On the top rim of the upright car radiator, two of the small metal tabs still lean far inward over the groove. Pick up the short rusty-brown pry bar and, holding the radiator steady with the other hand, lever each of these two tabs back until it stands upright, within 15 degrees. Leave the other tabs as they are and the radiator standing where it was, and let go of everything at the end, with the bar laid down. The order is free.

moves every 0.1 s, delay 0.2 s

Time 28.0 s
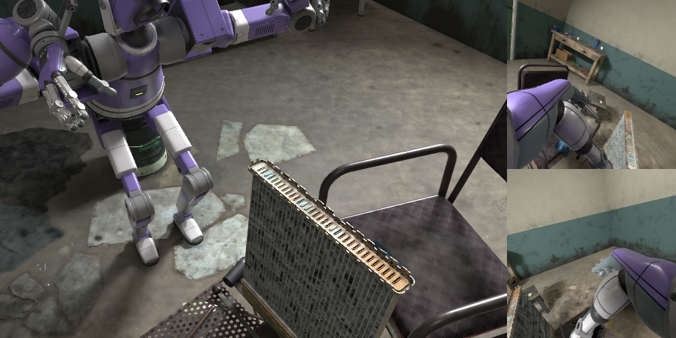C542 R425613426572565474481482404096t515488623i521606624m504606625r487607622e335623437 L523601498479554418404503527096t515512623i521394624m504394625r487393622e533637582

hold
Rm500498500
Ri498500500m500481499r500489501
Ri496500500m500456485r500458494
Ri495500500m502444462r502436467
Ri496500500m502457456r503447447
Rm502480467r502475456
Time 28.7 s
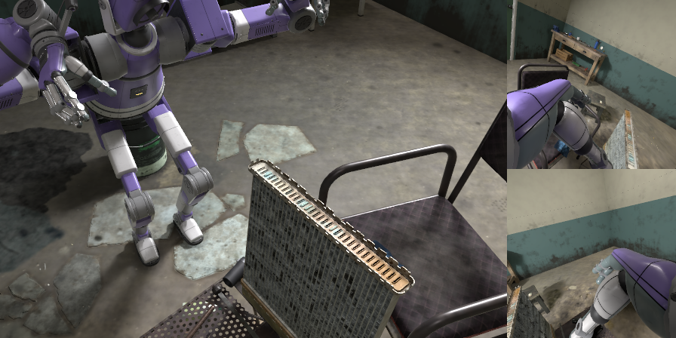C542 R425613426572565474481482404082t515488623i518606624m504563611r488565615e335623437 L523601498479554418404503527096t515512623i521394624m504394625r487393622e533637582

Rr501495477
Rm500498493r500499493
Rt500502501i500499501m500500495r500500495
R504503495500498502500t500501500r500501496 L501503496499501501500
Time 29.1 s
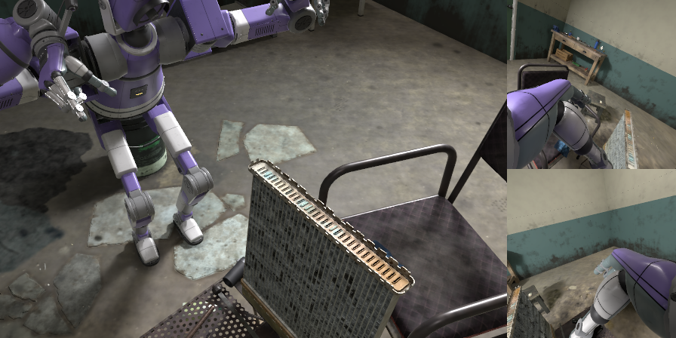C542 R425613426572565474481482404072t515488623i515605624m506543578r490539570e335623437 L523601498479554418404503527096t515512623i521394624m504394625r487393622e533637582

R509507487499496505500i499500500 L502508491498502501500r500501500
R515517479498494508500t500502501i500499500 L504514482497503502500m500501500
R520528475497491510500t500503501i500499500 L506518475495505503500
R522536474496489511500t500504501 L507521472495506504500t500497501i500502501
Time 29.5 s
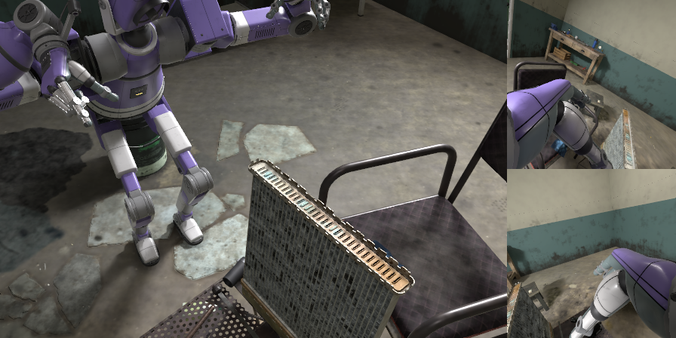C542 R428615422569568476486480403070t515489623i515604624m506543574r490540566e336624436 L524603495476552418404502529096t515512623i521394624m504394625r487394622e534640580

R522540476496490512500t500513503i500489503m500500499r500500499 L508522472495506504500t500491502i500505501m500502500r500501500
R520542480497491511500t500503501i500495501m500500501r501500500 L506522473494505504500t500497501i500502501m500501500
R519544483497491510500t500503500i500496500r501500500 L504524473494505504500t500501500m500502500r500502500
R517547487497490510500i500499499m500500501r500500501e506514497 L502525473494505504500m500501500r500501500
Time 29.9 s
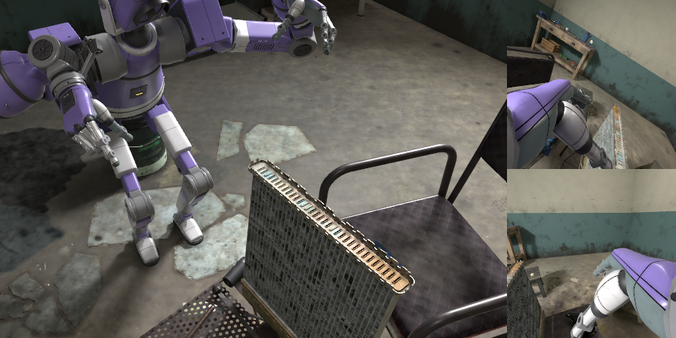C542 R438634411558579483506475404057t515498626i515596627m506543574r490540566e339632433 L527613482465543417408499538094t515506625i521398625m504396625r487395622e535656570

R515550492497490511500i500498499r499500500e506513497 L501526473494505504500t500501500r500501500
R512550497497491511500t500502499i500496500e506514497 L502525473495506504500t500501500
R510550502497491511500t500503500e505514497 L503524473495506504500t500499500
R508551506497490511500t500504500i500496498e505514498 L504524472494505504500
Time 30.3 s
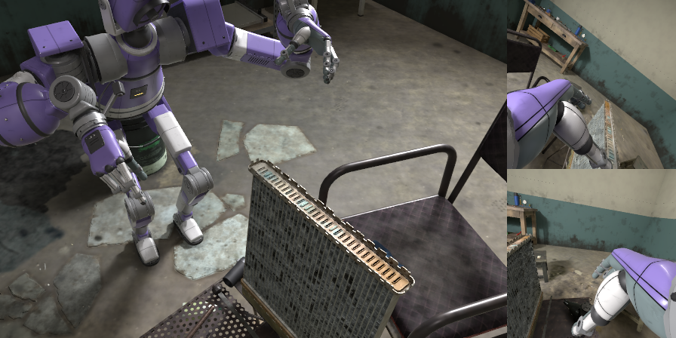C542 R443652407548586487522473406057t515497625i515594625m506543575r490540566e341637432 L527622472457534417411497545096t515510624i521397625m504396625r488396622e532668565

R506550509497490511500t500505500i500496498e505515499 L504524472494505504500i500501500m500501500r500501500
R505550510497490512500i500495494e507515498 L504523472494506504500
R505550510496489512500t500504497i500496494e509515498 L505524472494506504500i500501500r500501500
R509550506496489513500t500504494i500496492e514515495 L505524472494505504500m500501500
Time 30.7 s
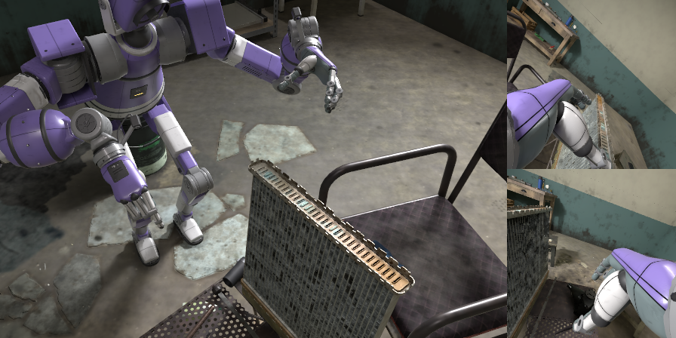C542 R446674410535593489540474412049t515502625i515589624m506543575r490540566e343643431 L528632459448525418415496553096t515509624i521398625m504397625r488397622e527679559

R512549498497489513500t500504493i500497494 L504523472494505504500t500499500i500501500m500501500r500501500
R515548493497489512500t500503493i500496492 L504524472495505504500
R516549492497489513500t500505491i500496494 L505524471495505504500m500501500r500501500
R516549492496489513500t500506491i501495494 L505524472494505504500m500501500
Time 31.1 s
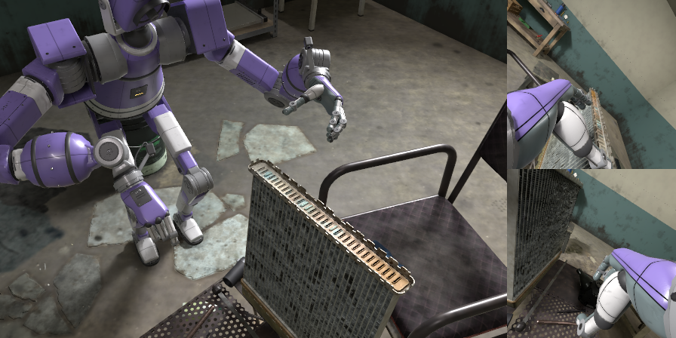C542 R450696411518598488559480422041t516508618i516583615m506543575r490540566e349650429 L529642447440515422421496561095t515508624i521399625m504398625r488398622e522687552

R515548492496489512500t500506492 L504523473494505504500t500499500i500501500m500502500r500501500
R516548492497490512500t500505495i500496498 L504523472495506504500m500501500
R516548492497490512500t500504497i500496499 L504523472495506504500m500501500r500501500
R515549493497491510500t501505499i500496500 L505524472494505504500r500501500
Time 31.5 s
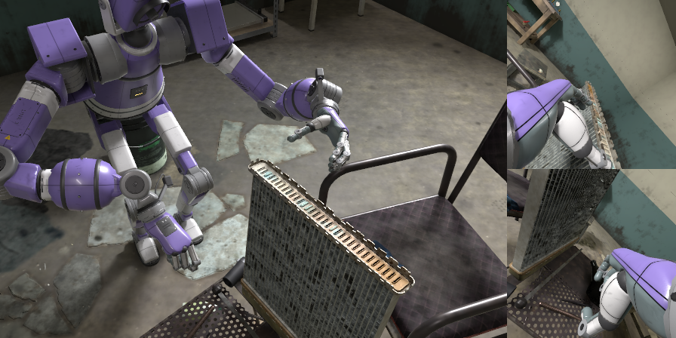C542 R457720407499599485575491435030t516515608i516577608m506543575r490540566e365659426 L531653434431503427427497569092t515507624i521400625m504399625r488399622e516693541

R514549493497492508500i500498500e530515503 L505523472494505504500t500499500m500501500r500501500
R513550494498494506500t501508498i501492498m500500498r500500498 L504522474496505503500
R513550493499497503500t500501500i500497500m500500499r501500500 L503518479497504502500
R510545495499499501500t500501500i500498500 L502512485497502502500
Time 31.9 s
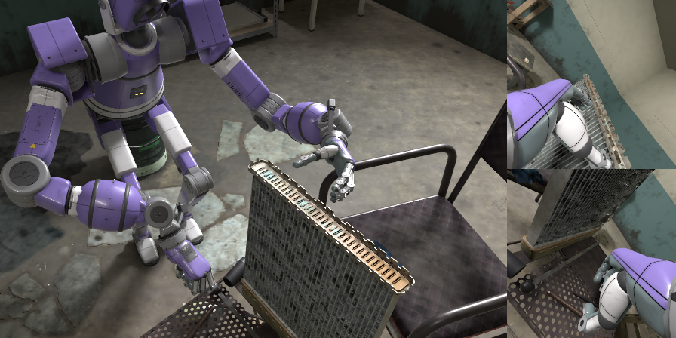C542 R463742404488597480583499445023t517521606i517572607m506544574r490540566e378666428 L533663422425493434434499575091t515506624i521400625m504400625r488400621e511693528

R508536496t500505499i501495499m500500498r500500499 L501508490498501502500
R506526498t500499500i500501500m500500501r500500501 L500505495
R504517498t500501500 L500502498500500500500
R502509499t500498501r500500501
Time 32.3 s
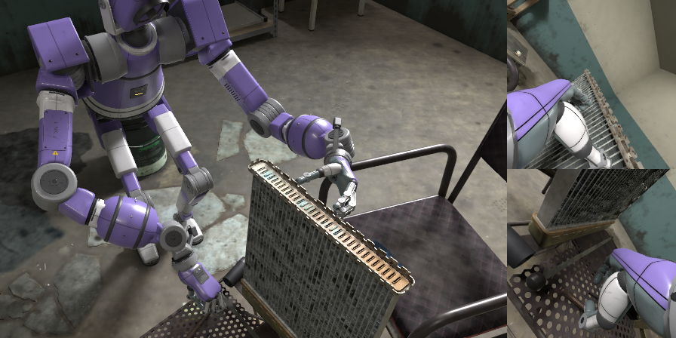C542 R466758402487597480584500446016t517525606i518567606m506543573r490540565e387674432 L533667417424489436436500577090t515506624i521400625m504400625r488400621e509693523

hold
R500501500
hold
hold
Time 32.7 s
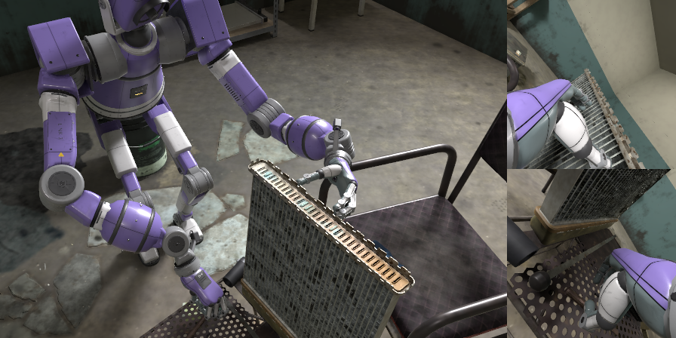C542 R467761402487597479584500446019t516523606i517571607m506543574r490540566e388676433 L533667417424489436436500577090t515506624i521400625m504400625r488400621e509693522

R498507498500501500500t500502499i500499500
R495517496500502500500t501505499i501496499m500500498r500500498
R495520496500502500500t500502500i500498500m500500499r500500499
R498514498500501500500t501505499i501495499m500500498r500500498
R499507500t500498501i499502501m500500501r500500501
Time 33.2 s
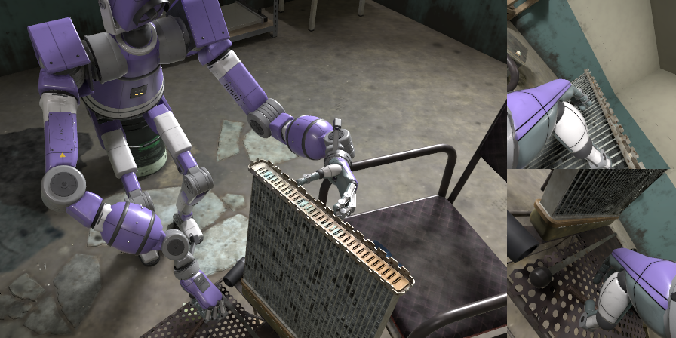C542 R465766401486597480583500444016t517526606i517569607m506543573r490540565e389679435 L533667417424490436436500577090t515506624i521400625m504400625r488400621e509693523

hold
Ri499503501
Rr500500501
hold
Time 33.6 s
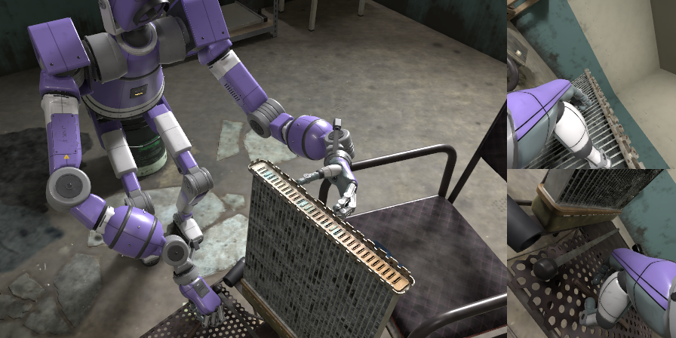C542 R465768401486597480583500444016t517525606i517569608m506543574r490540565e390680436 L533667417424490436436500577090t515506624i521400625m504400625r488400621e509693523

R500501500
R500502500
R500503500
R500503500
R500503500
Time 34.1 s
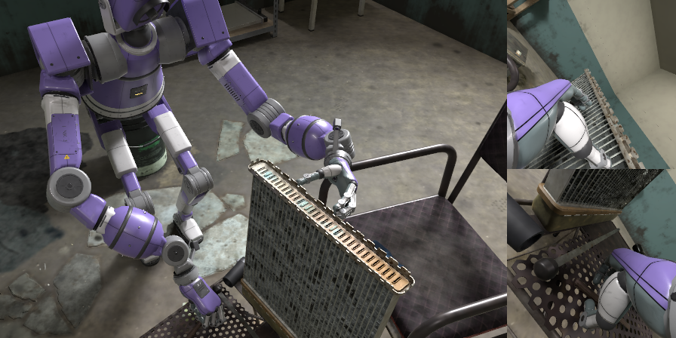C542 R465769401486597480583500444017t517525607i517570608m506543574r490540566e390680436 L533667417424490436436500577090t515506624i521400625m504400625r488400621e509693523

R500503500
R500500500
hold
hold
hold
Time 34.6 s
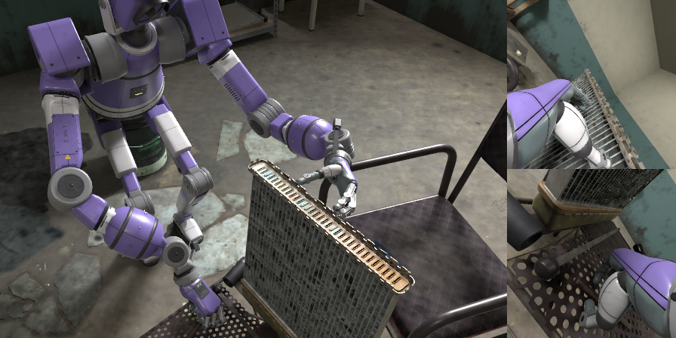C542 R465769400486597480583500444017t517524607i517570607m506543574r490540566e390680436 L533667417424490436436500577090t515506624i521400625m504400625r488400621e509693523

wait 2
Rt500503500i500498501
Rt501505500i501495501
Ri501495500
Ri501495500
Ri500495500
Rt499496500i500495500
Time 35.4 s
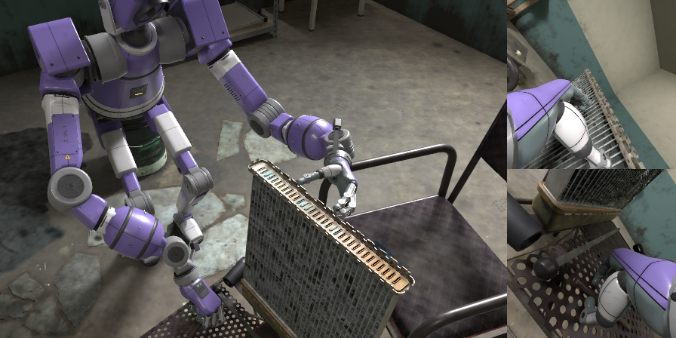C542 R465769400486597480583500444011t518529607i518565608m506543574r490540566e390680436 L533667417424490436436500577090t515506624i521400625m504400625r488400621e509693523

Ri500495500
Ri501495500
Rt500499500i501495500
Ri500495500
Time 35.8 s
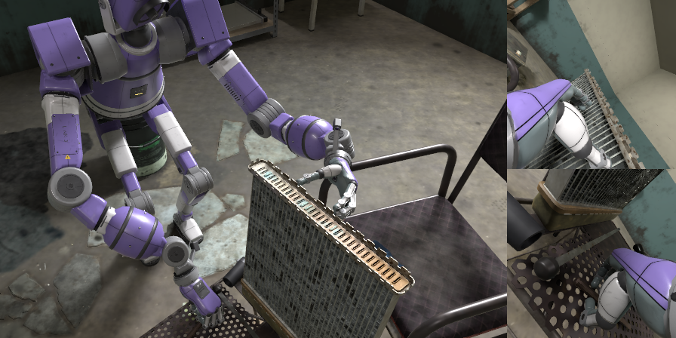C542 R465769400486597480583500444011t517525607i518560608m506543574r490540566e390680436 L533667417424490436436500577090t515506624i521400625m504400625r488400621e509693523

Ri500495500
Ri500495500
Ri500497500
Rt501507498i501495497m500500499r500500499
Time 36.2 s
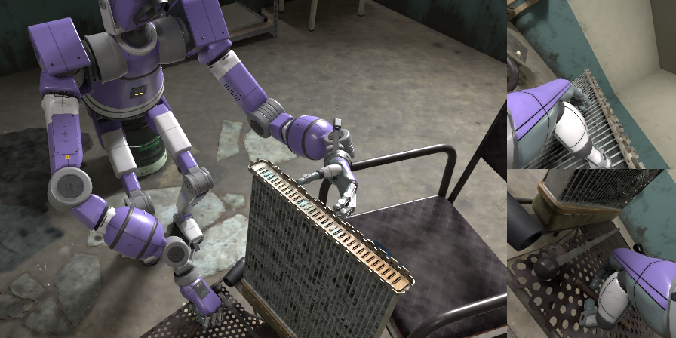C542 R465769400486597480583500444009t517526607i519555608m506543574r490540566e390680436 L533667417424490436436500577090t515506624i521400625m504400625r488400621e509693523

Rt502516494i503489492m500500497r500500497
Rt502523489i504482486
Rt502520490m500500497r500500497
Rt502520489i505479484m500500497r500500497
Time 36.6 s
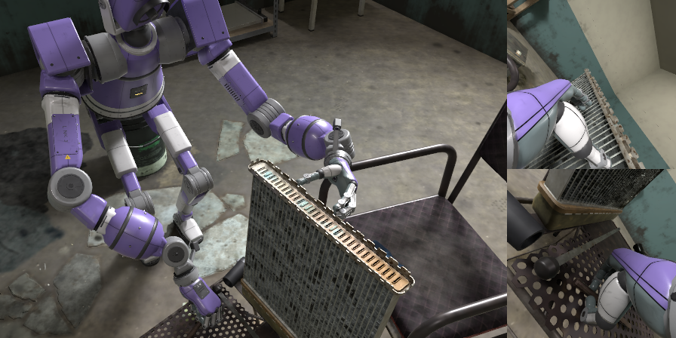C542 R465769400486597480583500444002t518531606i519554608m506543571r490540564e390680436 L533667417424490436436500577090t515506624i521400625m504400625r488400621e509693523

R500501500t502520488i505478482m500500497
Ri505478481m500500497r500500497
Rm500500497r500500497
hold
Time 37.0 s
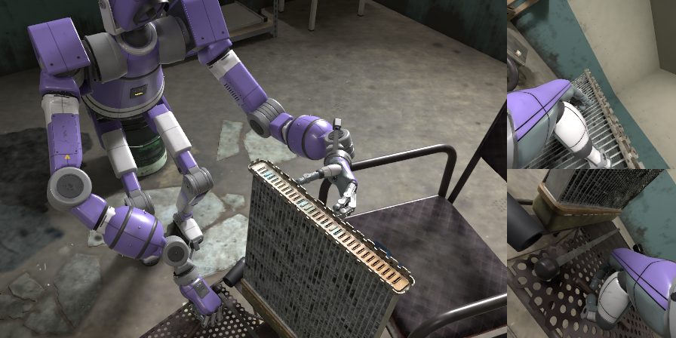C542 R465769401487597480583500444001t518533607i519554609m506543568r490540561e390680436 L533667417424490436436500577090t515506624i521400625m504400625r488400621e509693523

R500500500m500500497r500501497
R500497500
R500491499
R500484499t502518487m500501498r500501499
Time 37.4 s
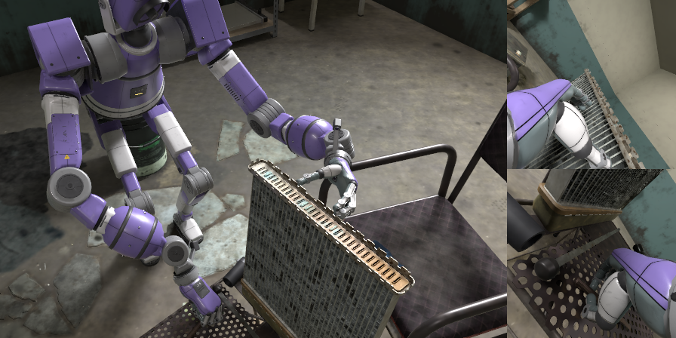C542 R465769401486597480583500444001t518534607i519555609m506543565r490541557e390680436 L533667417424490436436500577090t515506624i521400625m504400625r488400621e509693523

R501476500
R501469500501500499500
R502458499504501496500m500501500r500501499
R503449498507501493500
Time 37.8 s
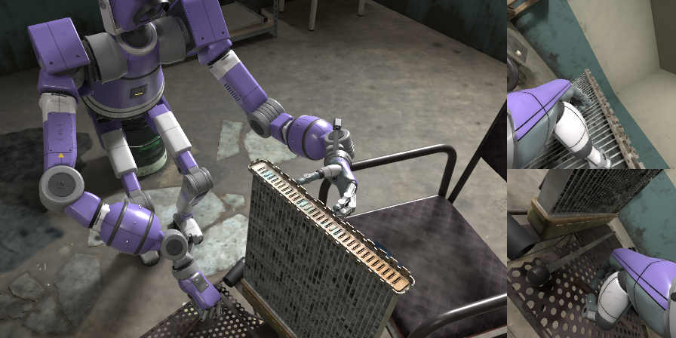C542 R465761401487597480583500444001t518534607i519555609m506544563r490542556e387677433 L533667417424489436436500577090t515506624i521400625m504400625r488400621e509693523

R504446498510501490500
R506444498512502488500
R506443498512502487500
R506446498512501487500
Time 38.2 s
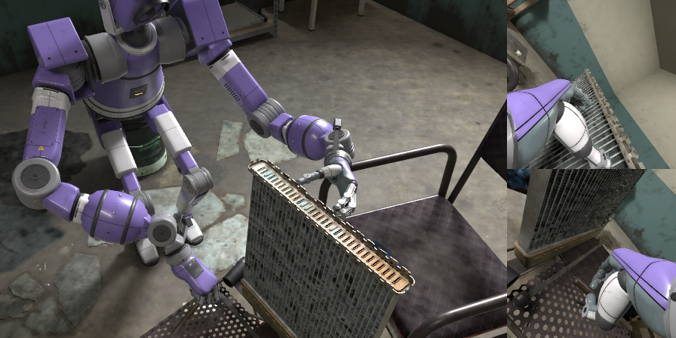C542 R467740400499600491581496442002t518534607i519555609m506545563r490543555e379667428 L533667417424489436436500577090t515506624i521400625m504400625r488400621e509693523

R506446497513501487500
R507446497513502487500
R508445498512502487500
R509446498512502487500
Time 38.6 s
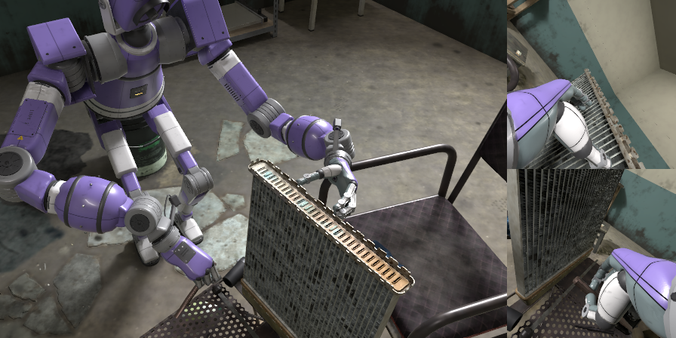C542 R470716400518598509579491439002t518534607i519555609m506545563r490543555e371657425 L533667417424489436436500577090t515506624i521400625m504400625r488400621e509693523

R511446498512502486500e494484498
R512448499512502487500
R514448499512501487500
R515448499512501487500i506477479
